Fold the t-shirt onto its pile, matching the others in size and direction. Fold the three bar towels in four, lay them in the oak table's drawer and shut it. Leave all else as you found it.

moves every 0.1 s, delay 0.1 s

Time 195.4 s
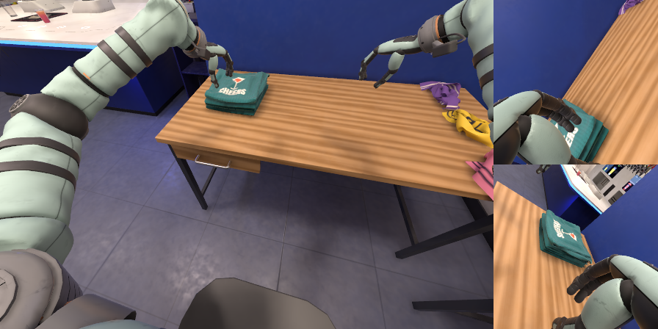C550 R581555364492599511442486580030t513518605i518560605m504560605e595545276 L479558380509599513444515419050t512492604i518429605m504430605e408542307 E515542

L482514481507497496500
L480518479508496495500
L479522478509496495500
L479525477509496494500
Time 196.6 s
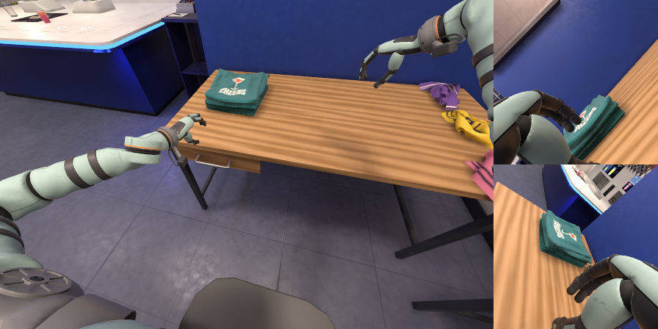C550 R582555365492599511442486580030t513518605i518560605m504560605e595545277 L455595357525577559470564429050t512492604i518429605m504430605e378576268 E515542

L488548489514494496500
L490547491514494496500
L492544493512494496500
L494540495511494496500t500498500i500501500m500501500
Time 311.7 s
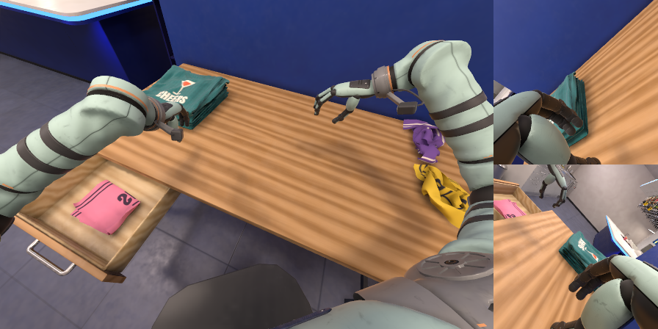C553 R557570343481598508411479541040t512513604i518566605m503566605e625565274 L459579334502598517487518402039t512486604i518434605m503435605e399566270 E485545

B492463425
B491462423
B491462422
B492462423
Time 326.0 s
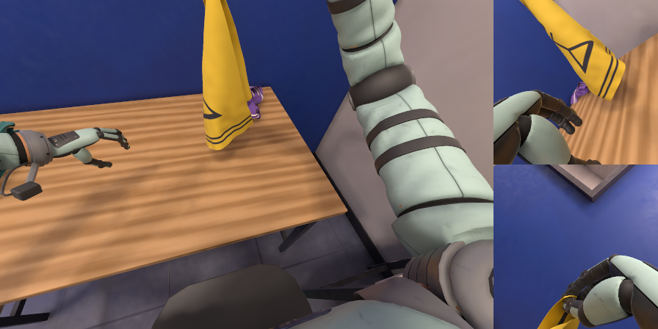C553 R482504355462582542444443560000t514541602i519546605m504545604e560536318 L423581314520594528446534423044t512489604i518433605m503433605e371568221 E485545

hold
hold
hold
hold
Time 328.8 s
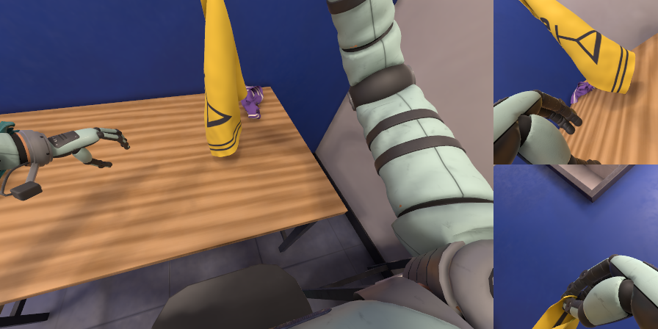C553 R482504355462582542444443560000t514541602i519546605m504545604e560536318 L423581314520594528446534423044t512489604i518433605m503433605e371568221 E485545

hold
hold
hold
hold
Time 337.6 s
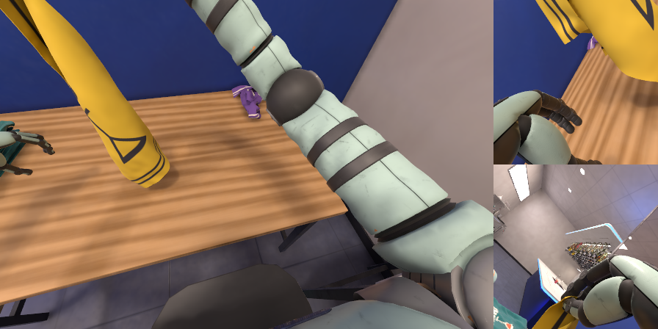C553 R423506324430571492429430491000t514541602i519546605m504545604e522538309 L378584309506598517466518407045t513490604i518432605m503431605e368557209 E485545

hold
hold
hold
hold
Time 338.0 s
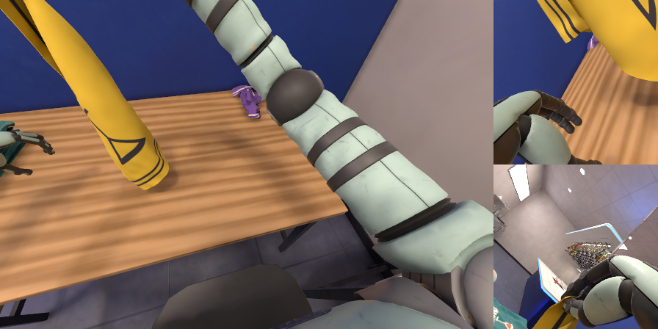C553 R423506324430571492429430491000t514541602i519546605m504545604e522538309 L378584309506598516466518407045t513490604i518432605m503431605e368557209 E485545

hold
hold
hold
hold
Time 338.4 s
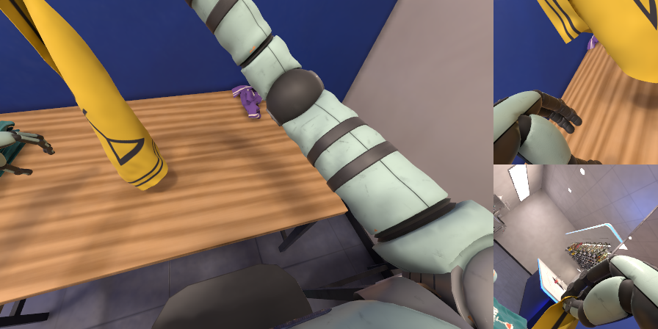C553 R423506324430571492429430491000t514541602i519546605m504545604e522538309 L378584309506598516466518407045t513490604i518432605m503431605e368557209 E485545

hold
hold
hold
hold
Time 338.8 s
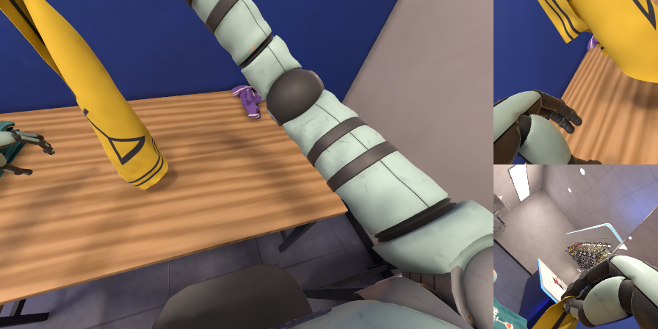C553 R423506324430571492429430491000t514541602i519546605m504545604e522538309 L378584309506598516466518407045t513490604i518432605m503431605e368557209 E485545

hold
hold
hold
hold
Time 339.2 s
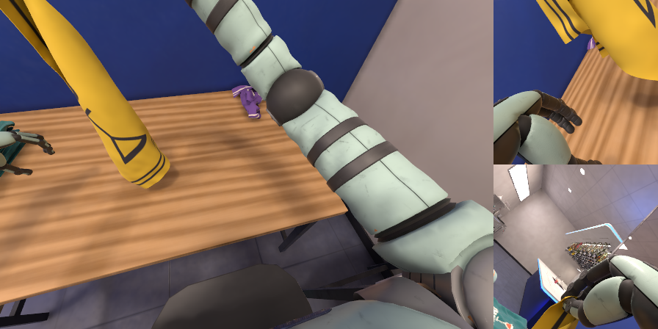C553 R423506324430571492429430491000t514541602i519546605m504545604e522538309 L378584309506598516466518407045t513490604i518432605m503431605e368557209 E485545

hold
hold
hold
hold
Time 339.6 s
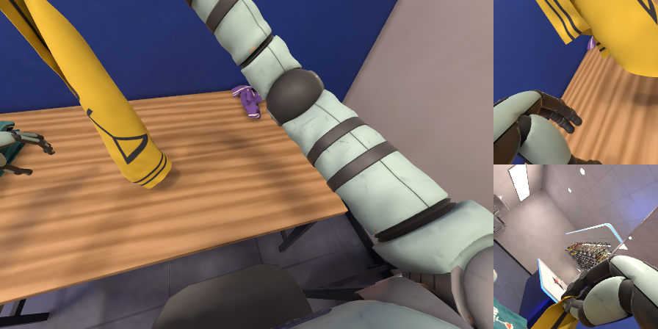C553 R423506324430571492429430491000t514541602i519546605m504545604e522538309 L378584309506598516466518407045t513490604i518432605m503431605e368557209 E485545

hold
hold
hold
R507505502
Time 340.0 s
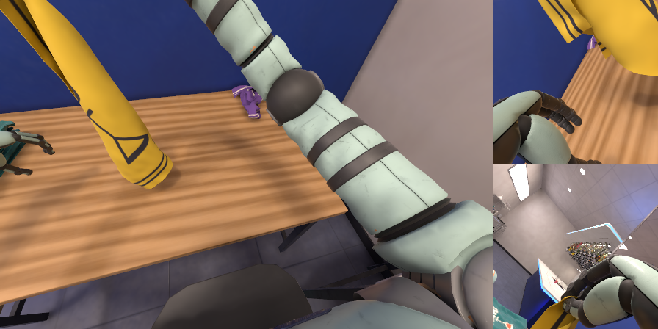C553 R423506324430571492429430491000t514541602i519546605m504545604e522538309 L378584309506598516466518407045t513490604i518432605m503431605e368557209 E485545

R513511505500500499500
R516515507500500498500
R518517507500499498500
R519519507500499498500
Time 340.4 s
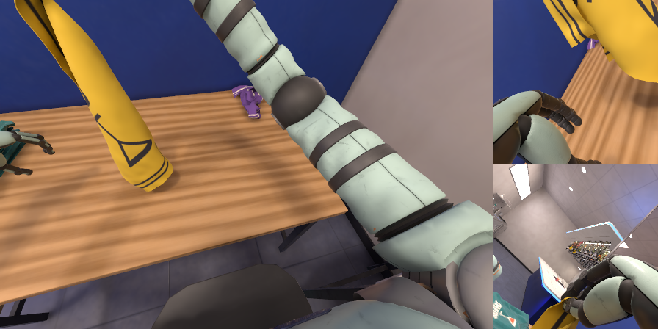C553 R428512327431572492428431491000t514541602i519546605m504545604e527544312 L378584309506598516466518407045t513490604i518432605m503431605e368557209 E485545

R520520508501500497500
R521522508501500497500
R522523508500500496500
R523524508500499496500
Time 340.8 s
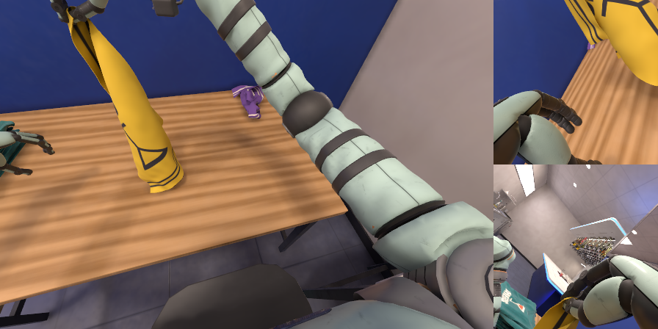C553 R437522331434575493426434491000t514541602i519546605m504545604e534552314 L378584309506598517466518407045t513490604i518432605m503431605e368557209 E485545

R525526508500499496500
R526528508501500495500
R526528508501500495500
R526529509500500495500
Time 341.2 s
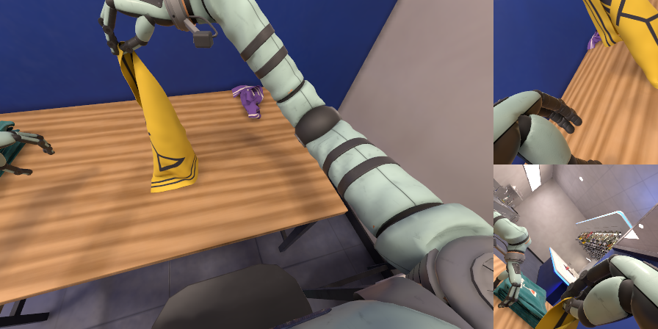C553 R447535335439579493421439490000t514541602i519546605m504545604e544560315 L378584309506598517466518407045t513490604i518432605m503431605e368557209 E485545

R527530509500499495500
R528530508500499495500
R528530509501500495500
R529530509501500494500
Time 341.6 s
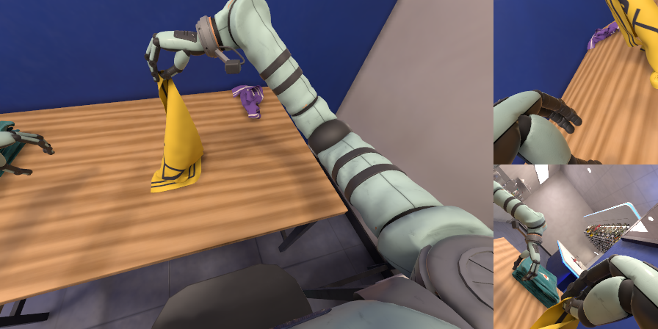C553 R459549339445583493417445490000t514541602i519546605m504545604e554568314 L378584309506598517466518407045t513490604i518432605m503431605e368557209 E485545

R529531509500500494500
R529531509500500495500
R529530509501501495500
R529530509501501495500
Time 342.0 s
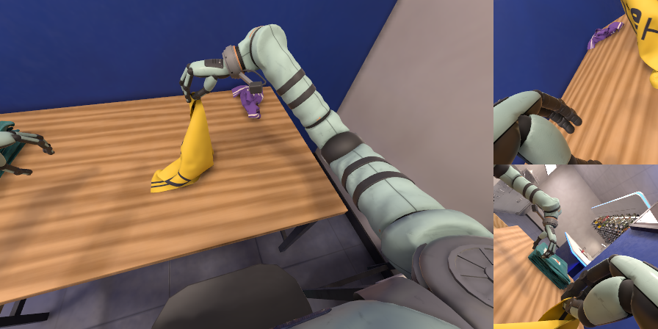C553 R472564343452587494413451490000t514541602i519546605m504545604e563574312 L378584309506598517466518407045t513490604i518432605m503431605e368557209 E485545

R529530508500501495500
R529530508500501495500
R529529508501501495500
R528528508501501496500
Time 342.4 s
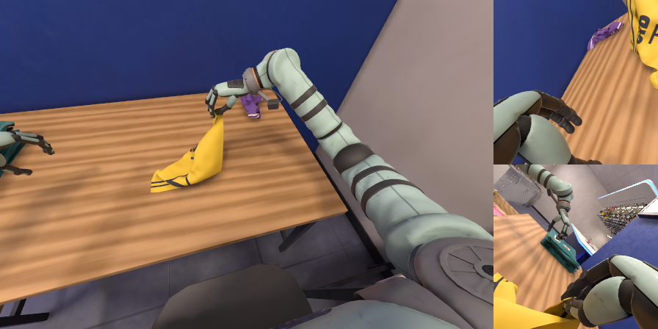C553 R484578348458591496410458491000t514541602i519546605m504545604e572579308 L378584309506598517466518407045t513490604i518432605m503431605e368557209 E485545

R527528508500500496500
R526527507500501495500
R526525507500501495500
R525524507501501496500
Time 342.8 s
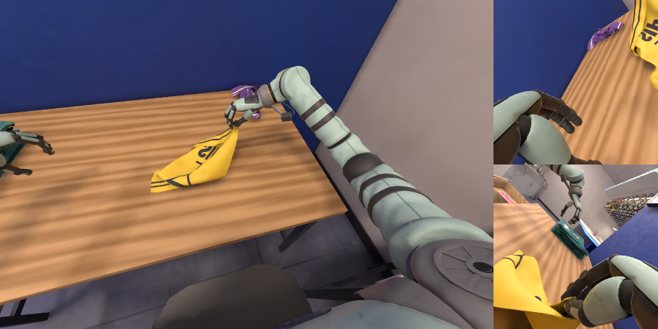C553 R496591351464593497407464492000t514541602i519546605m504545604e578583304 L378584309506598517466518407045t513490604i518432605m503431605e367557209 E485545

R524523506501501496500
R523521505500501496500
R522520505500501496500
R520519505501501496500
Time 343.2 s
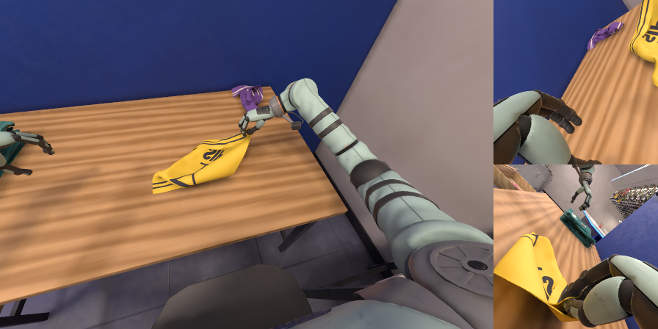C553 R506601354469595498405469493000t514541602i519546605m504545604e582585301 L378584309506598517466518407045t513490604i518432605m503431605e367557209 E485545

R518517504501501497500
R517515504500501497500
R514512503500501497500
R509507501
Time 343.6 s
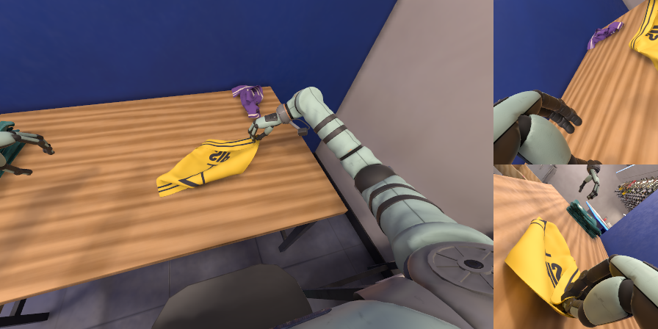C553 R514609357474596499404474495000t514541602i519546605m504545604e584586300 L378584309506598517466518407045t513490604i518432605m503431605e367557209 E485545

hold
hold
hold
hold
L513501500
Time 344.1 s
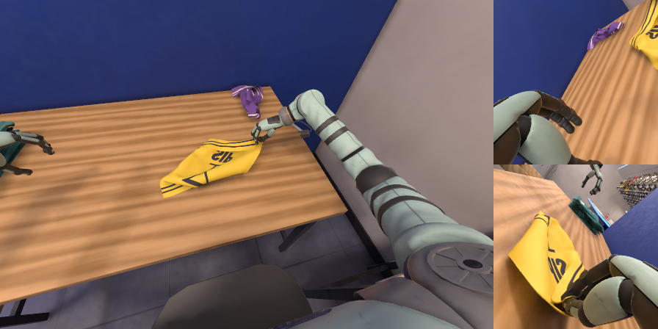C553 R515611357474597499403474495000t514541602i519546605m504545604e585586300 L378584309506598516466518407045t513490604i518432605m503431605e367557209 E485545

L525504500499500501500
L532506501498500501500
L537509501498500501500e501507510
L540512501498500501500e502511513
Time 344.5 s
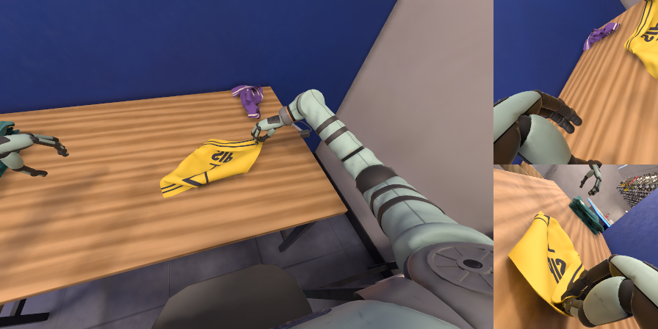C553 R515611357475597499403475495000t514541602i519546605m504545604e584587300 L389587310505599514466515407046t513490604i518432605m503431605e367558211 E485545

L542514501497500500500
L544516501497500500500
L545518500498500501500
L544520499497500501500
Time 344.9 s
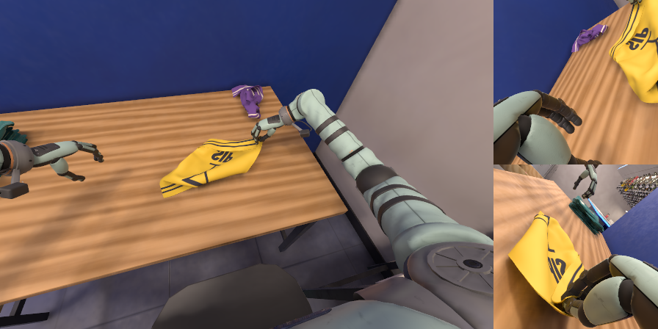C553 R515611357475597499403475495000t514541602i519546605m504545604e585586299 L407594310504599510467511406046t513490604i518432605m503431605e369564218 E485545

L542521499497500501500
L540522500497501501500
L538524499497501501500e515527523
L534524499497500501500e516527520
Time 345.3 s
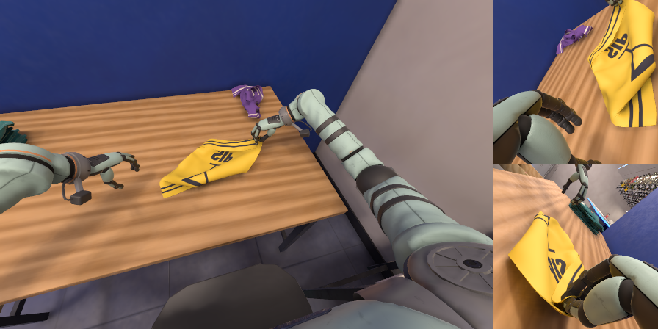C553 R515611357475597499403474495000t514541602i519546605m504545604e584586299 L425604310502600505466505406046t513490604i518432605m503431605e374574228 E485545

L530523499497500501500e516523517
L525520498497500501500
L520517498
L512509498
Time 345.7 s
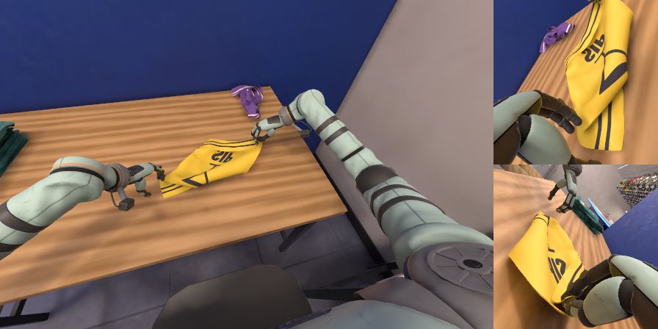C553 R515611357474597499403474495000t514541602i519546605m504545604e584587299 L438615310500600501466500406046t513490604i518432605m503431605e380582235 E485545

L504502499
hold
hold
R500498499
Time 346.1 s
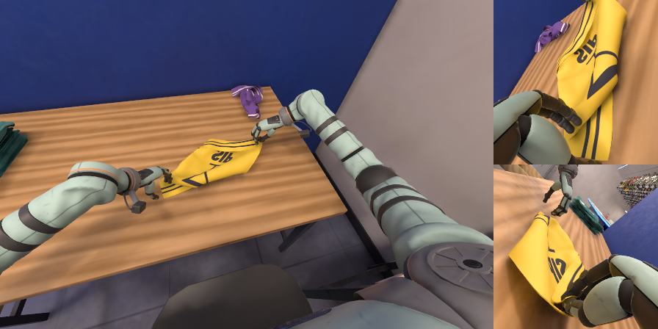C553 R515611357474597499403474495000t514541602i519546605m504545604e584587299 L440617310500600501466501406046t513490604i518432605m503431605e381583235 E485545

hold
hold
L499498499
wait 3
L500503499
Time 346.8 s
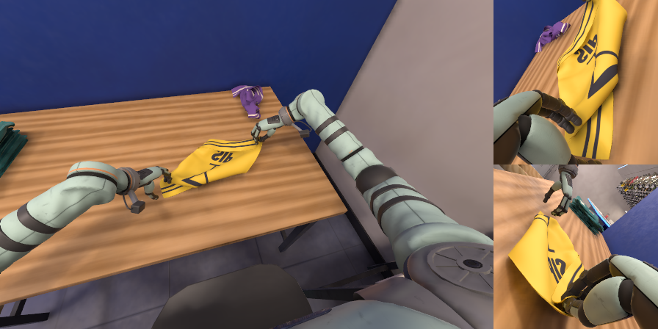C553 R515611357474597499403474495000t514541602i519546605m504545604e584586299 L439617310500600501466501406046t513490604i518432605m503431605e380583235 E485545

L500507499
L501509499
L501510499
L500510499
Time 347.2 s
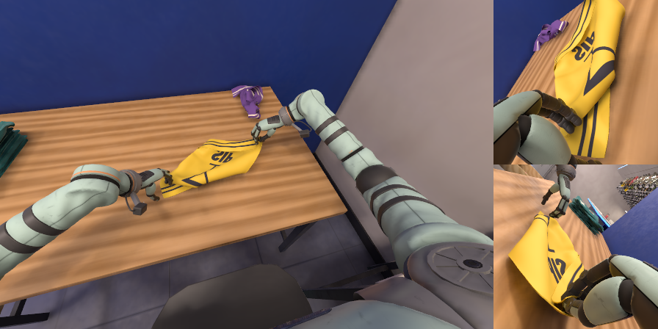C553 R515611357474597499403474495000t514541602i519546605m504545604e584586299 L440621310500600500466501406046t513490604i518432605m503431605e381585234 E485545

L499508499
L500505499
L501502499t500498500i500502500m500502500
L501500500t500493500i500504500
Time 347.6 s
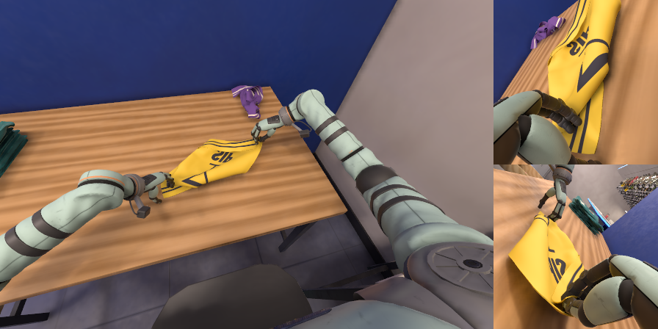C553 R515611357474597499403474495000t514541602i519546605m504545604e584586299 L439624310500600501466501406045t513490604i518432605m503432605e382587233 E485545

L501500501t500497500i500502500
L501499502499500500500t500497500i500502500
L501499501t500492499i500506500m500503500
L501500501t500497500i500504500m500504500
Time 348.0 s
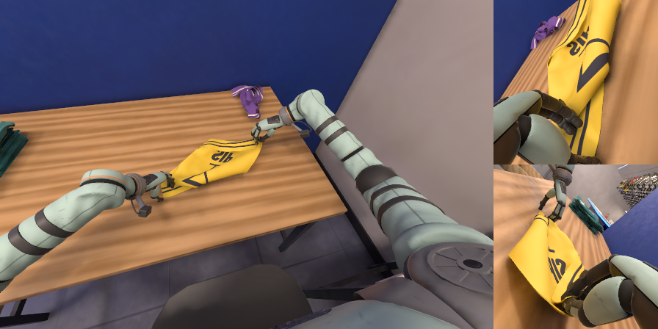C553 R515611357474597499403474495000t514541602i519546605m504545604e584587300 L440624311500600500466500406039t513486604i518435605m503434605e382587234 E485545

L501500502t500497500i500502500m500501500
L501499502t500491499i500507499m500504500
L501499501t501482496i499512498m500506499
L501499502t501480495i499513497m500507499
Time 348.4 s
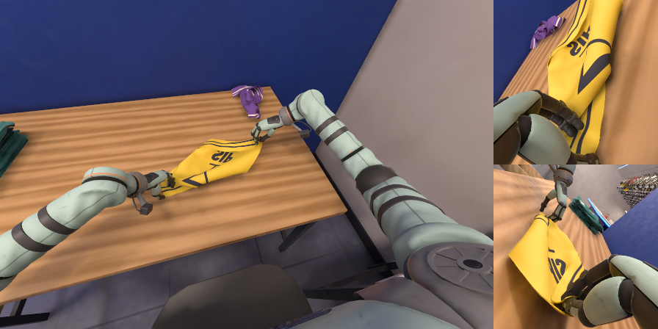C553 R515611357474597499403474495000t514541602i519546605m504545604e584586300 L440624312500600500466500406026t513479604i518441605m503438605e383587235 E485545

L501499502t501484495i500511497m500507499
L501499501t501490497i500508498m501507499
L501499501
L501498501t500494498i500506499m500505499
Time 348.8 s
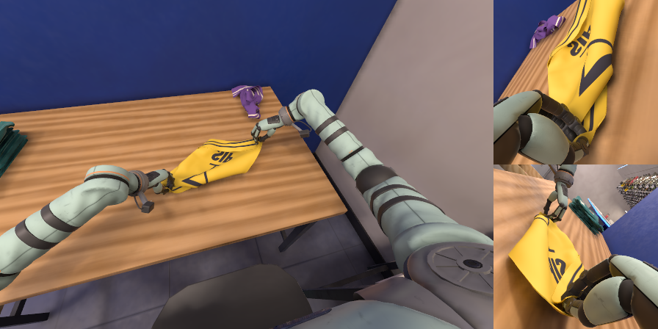C553 R515611357474597499403474495000t514541602i519546605m504545604e584586299 L440624313500600500466500406001t514463600i517452603m504447603e384587236 E485545

L501498502t501492497i500507498m500504499
L502499503i500508498m500504500
L502499503t501491497
Li499509497m500504499
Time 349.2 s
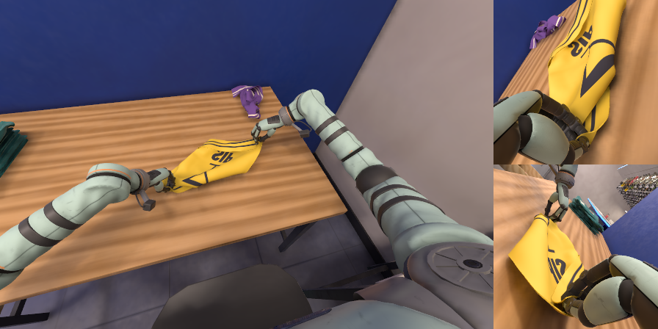C553 R515611357474597499403474495000t514541602i519546605m504545604e584586299 L441624315500600500466500406000t514463601i518452603m504450603e384588237 E485545

L500498500t500489496i499510497m500504499
Lm500505499
hold
Lt501487495i500511496
Li500512495m500505498
hold
Lm500506498
Lt500486494i498512495
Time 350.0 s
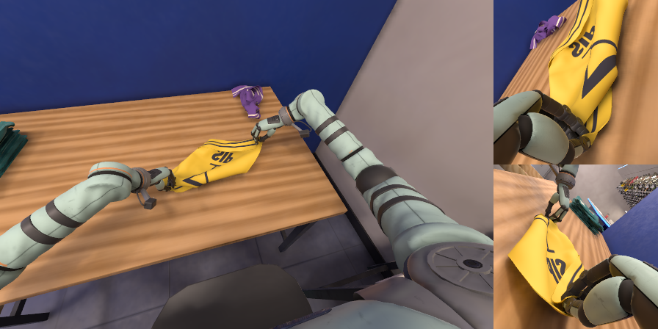C553 R515611357474597499403474495000t514541602i519546605m504545604e584586299 L441624315500600500466500406000t515463602i519453605m503452604e384587238 E485545

R500498499 L500498499
R499493500 L499491500501501500500
R498487501500501500500e496498503 L496482501i498513495
R498483501500502500500 L495477502502502499500
R497481501500502500500 L494475503502502499500
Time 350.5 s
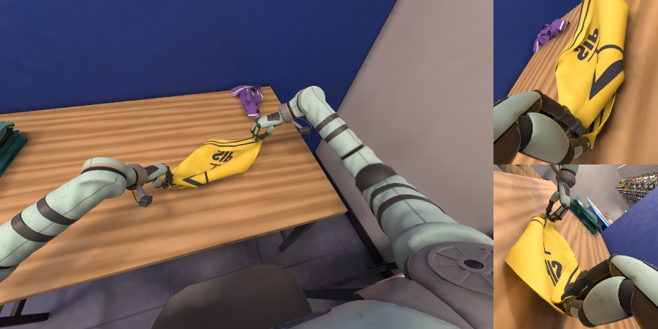C553 R514606358474597499403474496000t514541602i519546605m504545604e584585300 L440618316501600502464502407000t514463602i516452605m503453604e382584238 E485545

R497479502500502500500 L492472504502502499500t501485493m500505497
R496478503500502500500 L491470505502503499500t502485493i501514494
R496477503 L489469506502503499500
R496475503500502500500 L487469507502502499500
